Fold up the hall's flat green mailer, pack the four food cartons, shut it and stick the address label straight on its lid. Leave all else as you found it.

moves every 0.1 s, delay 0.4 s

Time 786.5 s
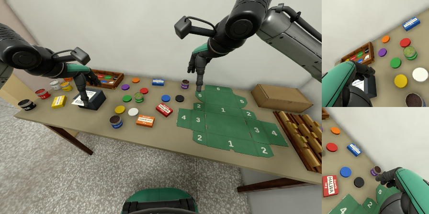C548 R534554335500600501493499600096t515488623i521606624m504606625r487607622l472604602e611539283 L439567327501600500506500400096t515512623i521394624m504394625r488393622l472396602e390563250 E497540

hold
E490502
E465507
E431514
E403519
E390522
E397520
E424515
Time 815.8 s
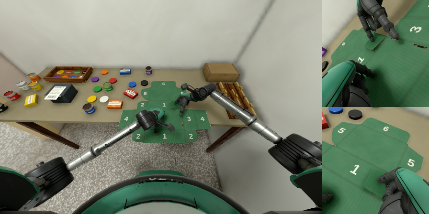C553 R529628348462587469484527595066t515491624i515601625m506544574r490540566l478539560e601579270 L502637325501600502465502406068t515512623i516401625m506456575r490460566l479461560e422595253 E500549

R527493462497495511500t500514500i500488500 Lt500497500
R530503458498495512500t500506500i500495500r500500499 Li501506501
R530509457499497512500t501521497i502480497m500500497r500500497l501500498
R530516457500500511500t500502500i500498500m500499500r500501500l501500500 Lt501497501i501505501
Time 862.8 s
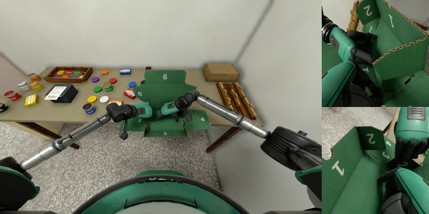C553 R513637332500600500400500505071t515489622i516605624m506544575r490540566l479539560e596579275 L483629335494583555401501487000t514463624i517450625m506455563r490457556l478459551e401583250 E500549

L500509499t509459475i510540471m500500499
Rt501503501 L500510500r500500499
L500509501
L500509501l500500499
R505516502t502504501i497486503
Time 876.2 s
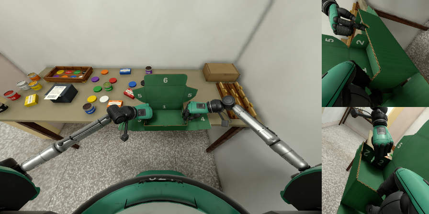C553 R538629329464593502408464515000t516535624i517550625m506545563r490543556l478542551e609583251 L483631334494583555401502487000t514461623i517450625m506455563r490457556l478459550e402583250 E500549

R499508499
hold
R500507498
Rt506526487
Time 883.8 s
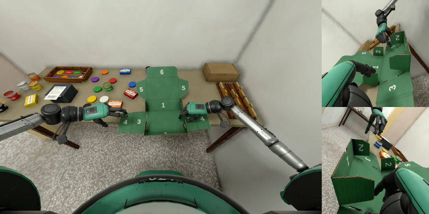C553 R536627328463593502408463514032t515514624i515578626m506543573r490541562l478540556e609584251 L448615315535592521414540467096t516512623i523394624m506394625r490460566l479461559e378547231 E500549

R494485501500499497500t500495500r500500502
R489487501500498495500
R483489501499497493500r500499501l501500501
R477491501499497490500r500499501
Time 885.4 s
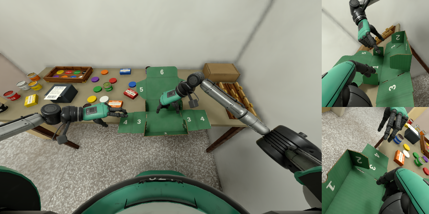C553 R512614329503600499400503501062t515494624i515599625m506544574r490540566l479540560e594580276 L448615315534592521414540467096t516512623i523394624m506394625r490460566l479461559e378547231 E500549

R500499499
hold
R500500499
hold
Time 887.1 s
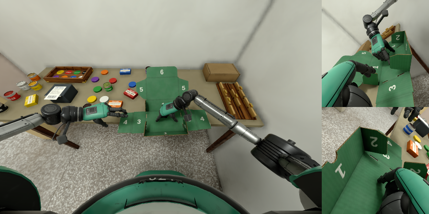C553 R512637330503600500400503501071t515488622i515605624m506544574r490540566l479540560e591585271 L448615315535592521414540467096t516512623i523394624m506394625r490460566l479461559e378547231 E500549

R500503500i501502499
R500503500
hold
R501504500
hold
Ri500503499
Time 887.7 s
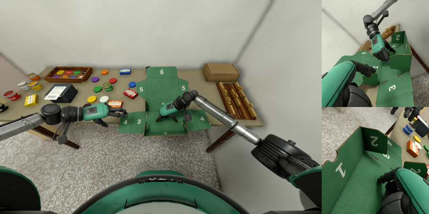C553 R512637330502600500400502501071t515488622i515605624m506544574r490540566l479540560e591585271 L448615315535591521414540467096t516512623i523394624m506394625r490460566l479461559e378547231 E500549

hold
hold
hold
R500503500
R500503502500501498500i501499500
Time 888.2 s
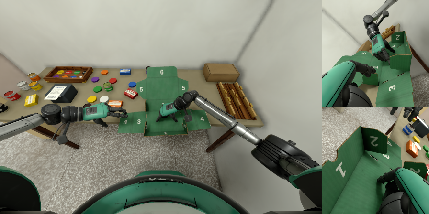C553 R512637330502600500400502501072t515488622i515606624m506544574r490540566l479540560e591586271 L448615315535591521414540467096t516512623i523394624m506394625r490460566l479461559e378547231 E500549

R500504504500502498500t501499500
R500504505500503498500i500498500
R501504506500503498500
R501504506500503498500
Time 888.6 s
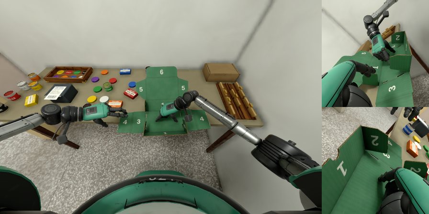C553 R512637330502600500400502502073t515488623i516608623m506544574r490540566l479540560e591586271 L448615315535591521414540467096t516512623i523394624m506394625r490460566l479461559e378547231 E500549

R502504506499504498500i497500500
R502504506499504498500
R501504505i497499500
R501504503i497498500
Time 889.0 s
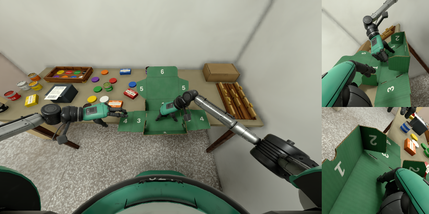C553 R511637332501600500400501506072t516487623i517605624m506544574r490540566l479540560e591586272 L448615315535591521414540467096t516512623i523394624m506394625r490460566l479461559e378547231 E500549

R501504501500501498500i497497500
Rt500501500
hold
R502506501
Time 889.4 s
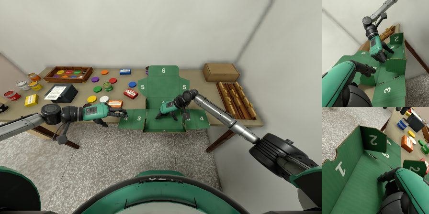C553 R512637334501600499400502508073t515487622i515606623m506544574r490540566l479540560e590586272 L448615315535591521414540467096t516512623i523394624m506394625r490460566l479461559e378547231 E500549

R503508501t500500501i500499500
R504511500
R504512500
R505513500t499501500
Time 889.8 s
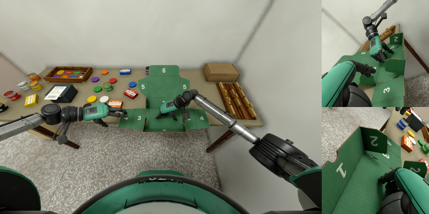C553 R511637334501600500400501508072t515488622i514605623m506544574r490540566l479540560e590586272 L448615315535591521414540467096t516512623i523394624m506394625r490460566l479461559e378547231 E500549

R505514500i500499500
hold
Ri501499500
hold
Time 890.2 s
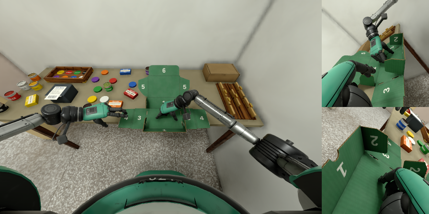C553 R512638334500600500400500508073t515487623i514606623m506544574r490540566l479540560e590586272 L448615315535591521414540467096t516512623i523394624m506394625r490460566l479461559e378547231 E500549

Ri501500500
R504514500t499501500
Rt499500499 Lm500501500
Rt499499499 Li498500500m499515500
Rt498496498 Li495500500m498547485
Li493501500m499555465
Ri501500499 Li494501500m501542454
Lm502518465
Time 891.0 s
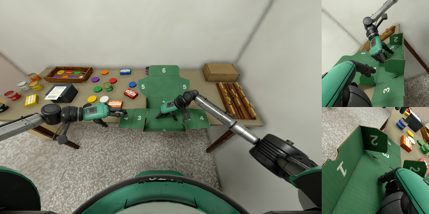C553 R512638334501600500400500509072t516488622i515607623m506544574r490540566l479540560e590586272 L448615315535591521414540467096t516513623i523394624m506394625r490460566l479461559e378547231 E500549

Lm501505483
hold
Lm500500498
R504514500 L506498507502500503500t500495501i500505501
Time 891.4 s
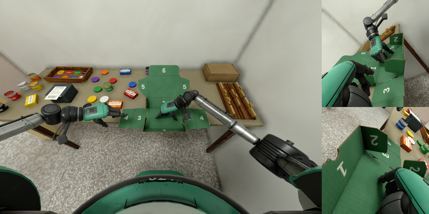C553 R512638334500600500400500509074t515486621i515607623m506544574r490540566l479540560e590586272 L448615315535591521414540467073t516512623i516395624m505454585r490460566l479461559e378547231 E500549

R504515500 L515493517506502508500t500489501i500511501
Ri500501499 L523490524508504512500t500488501i500511501
L525490526508505514500t500487500i500512500
L524491526507505514500t500487500i500513500
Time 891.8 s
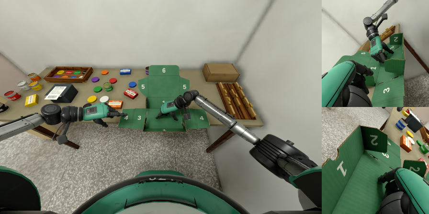C553 R512638334500600501400500509075t515486621i515607623m506544574r490540566l479540560e590586272 L449614316533592522414539468070t516511623i515396624m506456574r490460566l479461559e379547232 E500549

R504516500 L523492526507505514500t500487500i500513500
L523492526508505514500t499486500i500513500
L523492525508505514500t500488500i500511500
L524494525507504513500t500491500i500505500
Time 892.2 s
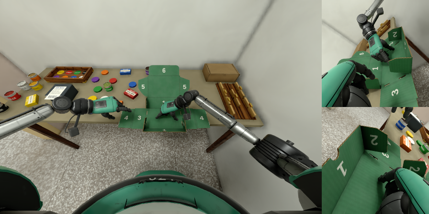C553 R512638334500600501400500509075t515486621i515608623m506544574r490540566l479540560e590586272 L457611325519594530406527477049t516497624i515410625m506456574r490460566l479461559e382557240 E500549

L528498524506503511500t500499500i500504500
L533503522504503508500t500498500
Ri500501499 L538508520i500504500
L532509516t501487497i501513497m500500498r500499498l500500498
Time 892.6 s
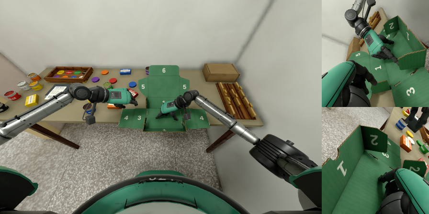C553 R512638335500600501400500509075t515486621i515608623m506544574r490540566l479540560e590586272 L466607335503592539401509486025t515481624i515426625m506456574r490460566l479461559e390567253 E500549

L516505508t500498500i500502500m500500501r500499500l500500501
L503502503i499497501m500500501r500500501l500500501
R504515499 Lt499505501m500500501
hold
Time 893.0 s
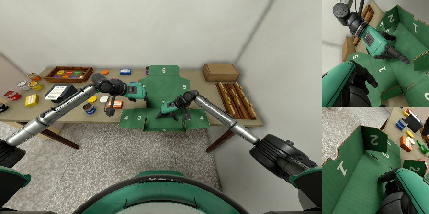C553 R512638334500600501400500509075t515486621i515608623m506544574r490540566l479540560e590586272 L480609344495590543401500489021t515478624i515429625m506456574r490460566l479461559e402575265 E500549

hold
R504516500
hold
L500502503
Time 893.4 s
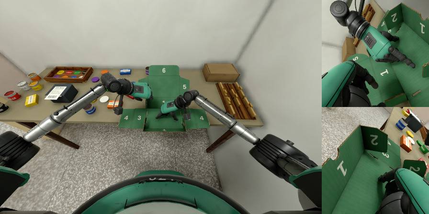C553 R512638334500600501400500509075t515486621i515608623m506544574r490540566l479540560e591586272 L482609345495590543401500489019t515477624i515429626m506456574r490460566l479461560e403575266 E500549

hold
L500501503
hold
hold
L499512507
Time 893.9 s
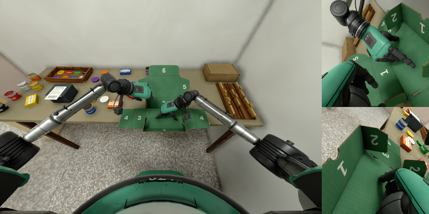C553 R512638334500600501400500509075t515486621i515608623m506544574r490540566l479540560e590586272 L482609345495590543401500489019t515477624i515429626m506456574r490460566l479461560e403575266 E500549

Ri501500499 L499523512
L499525513
L499522512
L499520511
L500518510
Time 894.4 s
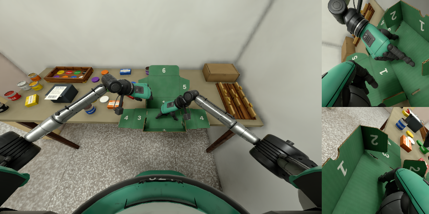C553 R512638335500600501400500509075t515486621i515608623m506544574r490540566l479540560e590586272 L482614347495590543401500489019t515477624i515429626m506456574r490460566l479461560e404576266 E500549

L500511507
L500505503
hold
hold
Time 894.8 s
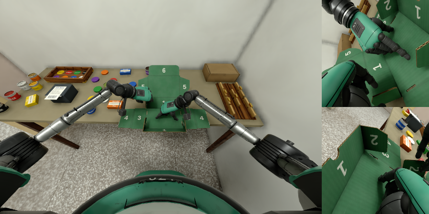C553 R512638334500600501400500509075t515486621i516608623m506544574r490540566l479540560e590586272 L481623352495590543401500489019t515477624i515429626m506456574r490460566l479461560e407578267 E500549

Ri500500499 Lt500497500i500505499
Lt500495500i500507499
Li500506500
Lt500496500i500504500
Lt500497500i500504500
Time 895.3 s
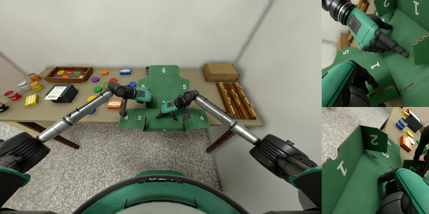C553 R512638335500600501400500509075t515486621i516608623m506544574r490540566l479540560e590586272 L481623352495590543401500489019t515477624i515429626m506456574r490460566l479461560e407579267 E500549

Lt500497500i501505500
Lt500497500i501505500
Lt500496500i501505500
Ri500500499 Li500505500
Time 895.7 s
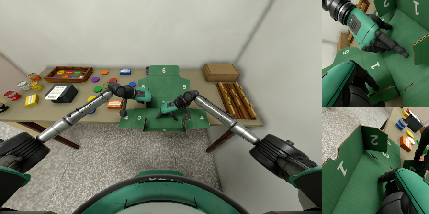C553 R512638334500600501400500509075t515486621i515608623m506544574r490540566l479540560e590586272 L481623352495590543401500489011t515472624i515436625m506457574r490460566l479461560e407579267 E500549

Ri500499499 Lt500496500i500505500
Lt500496500i501505500
Lt500496500i501505500
Lt500496500
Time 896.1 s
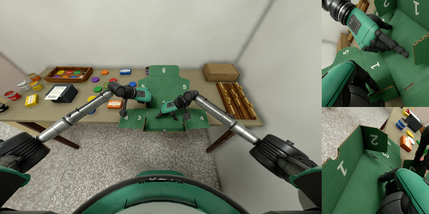C553 R512638334500600501400500509075t515486621i515608623m506544574r490540566l479540560e590586272 L481623352495590543401500489004t515468624i516442626m506457574r490460566l479461560e407579267 E500549

Lt500496500
Rt498499499 Lt500493498i501508497r500500499
Lt502479491i504524489m500500497r500500497l500500498
Lt505466482i508536478
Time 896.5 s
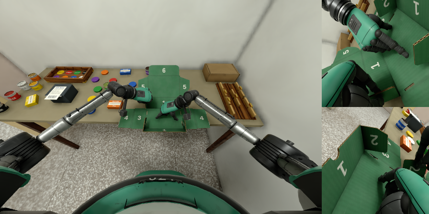C553 R512638334500600501400500509075t515486621i515608623m506544574r490540566l479540560e590586272 L481623352495590543401500489000t515464624i517447626m506457574r490460566l479461560e407579267 E500549

Lt505463478i508538474m500500497r500500497l501500497
Rt498498500 Lt506462478i509538474m500500497r500500497
Lm500500497r500500497l501499497
Lm500500497r500500497
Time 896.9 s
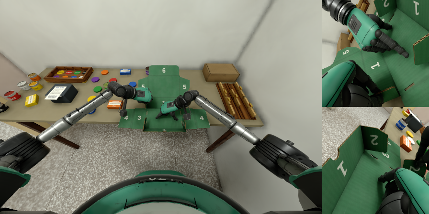C553 R512638334500600501400500509075t515486621i515608623m506544574r490540566l479540560e590586272 L481623352495590543401500489000t515461624i517450625m506457571r490460563l479461558e407579267 E500549

Lm500500497r500500497l500500498
Lm500500497l500500498
L500501501501500501500m500500497r500499497l500500498
L500502498506500501500
L500502494511500501500m500499498l500499498
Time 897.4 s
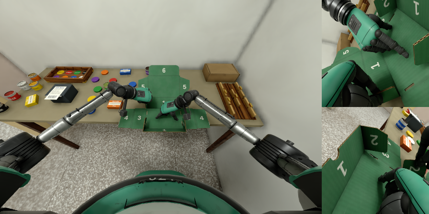C553 R512638334500600501400500509076t515485622i515608623m506544574r490540566l479540560e590586272 L482623352496590543401500489000t515461624i517450625m506456567r490460560l479460555e407579267 E500549

L500503491514500502500
L500503491514500502500m500499498r499499499
L500502495508500501500
Rt499499499
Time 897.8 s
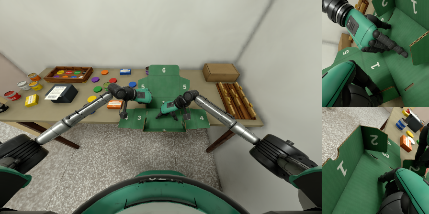C553 R512638334500600501400500509076t515485622i515608623m506544574r490540566l479540560e590586272 L482623350495586550401500489000t515461624i517450625m506456564r491459557l479460552e405579263 E500549

L500500502500500500500r500498499l500499499
hold
hold
L500501495499500500500t505465481i508536478
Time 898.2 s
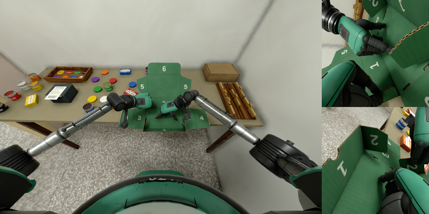C553 R512638334500600501400500509076t515485621i515608623m506544574r490540566l479540560e590586272 L482624348493579561401500489000t515461624i517450625m506455563r490458556l478459551e403581258 E500549

L501502490497500500500t504471485i506531482
L501504487497500500500t504475488i506527485
L501505488497500500500t503477490i505525488
Rt498499499 L501506488496500500500t503479491i505523489
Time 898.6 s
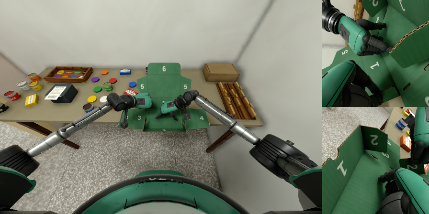C553 R512638334500600500400500509075t515486621i515608623m506544574r490540566l479540560e590586272 L482624346493579561401500489000t515461624i517450625m506455563r490457556l478458550e403580257 E500549

L501507488496500500500t502481492i504521490
L501509488496501500500i504520491
L501509489496501500500t503482493i504519491
L501506493497500500500
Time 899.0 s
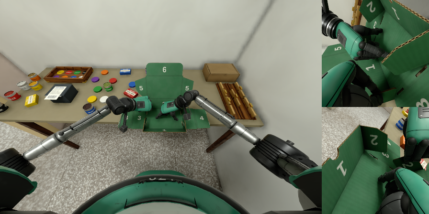C553 R512638334500600500400500509075t515486621i515608623m506544574r490540566l479540560e590586272 L482626342493582557401500489000t515462624i517450625m506455562r490457556l478458550e402581255 E500549

L501503496t503483494i503519492
Li503518492
hold
hold
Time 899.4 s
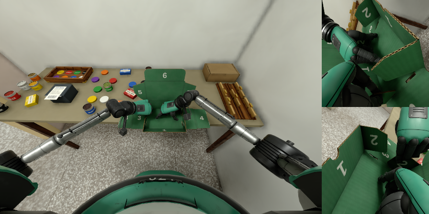C553 R512638334500600500400499509075t515486621i515608623m506544574r490540566l479540560e590586272 L482629339494583555401500489000t514462624i517449625m506455562r490457556l478458550e401581254 E500549

Lt505478491i503521490m500500501r500500501l500500501
L501504498t507465482i506533480
Rt497499499 L501506499t508458474i508540472
L500508499t509458474
L500509500t509458474i510540471r500500499
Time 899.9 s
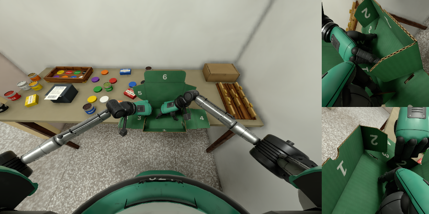C553 R512638334500600500400499509075t515486621i515608623m506544574r490540566l479540560e590586272 L482629338494583555401500489000t514462624i518450625m506455563r490457556l478458550e401581254 E500549

L500509500i510541471m500500499
hold
Rt499498500
hold
